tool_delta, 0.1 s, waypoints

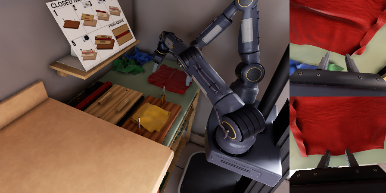R 284 656 1005, 0 100 -1, 48 1 88, 43. L 79 618 1102, -25 96 12, -36 2 -93, 44. Base. Camera 680, 1 61 79, 100 -1 0

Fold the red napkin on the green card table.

R500500512500500500500 L500500499500500499500 B500500500
